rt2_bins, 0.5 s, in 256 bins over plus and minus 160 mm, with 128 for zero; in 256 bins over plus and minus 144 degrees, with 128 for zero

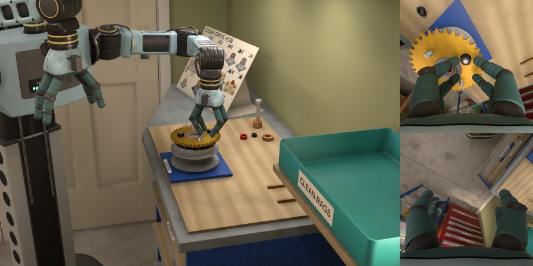R 560 -191 372, 0 0 -100, 0 100 0, 112, tips 19 -66 131, 19 66 131, -19 66 131, -19 -66 131. L 476 311 138, 2 -6 -100, 92 40 0, 23, tips 19 20 131, 19 -20 131, -19 -20 131, -19 20 131. Base. Camera 1507 -717 785, -66 63 -41, 69 72 0

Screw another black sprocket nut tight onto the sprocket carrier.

0 128 128 128 128 128 128 0 128 128 128 128 128 128 128 128 128 128 128 128 133 142 128 128 128 183 202 128 128 128 128 128 128 128 128 128 128 128 128 128 128 128
